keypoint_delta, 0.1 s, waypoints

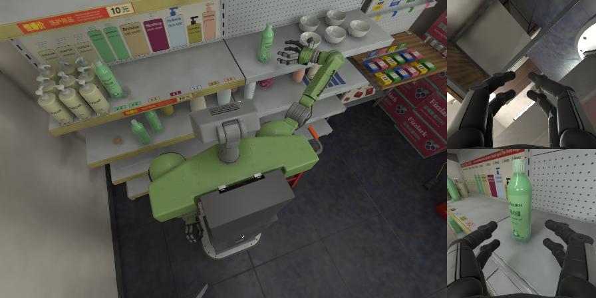R 315 731 976, -85 17 50, 50 0 86, 80, tips 18 -48 146, 18 48 146, -18 48 147, -18 -48 146. L -173 1411 121, 20 19 -96, 65 71 27, 20, tips 18 18 146, 18 -18 147, -18 -18 147, -18 18 147. Base. Camera 1863, 0 88 47, 100 0 0

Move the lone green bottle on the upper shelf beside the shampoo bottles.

R463503520499501497503500504t500499500i500500500m500500500r500500500 L499500499498498500503504502t500500500i500501500m500501500r500500500 B501500500
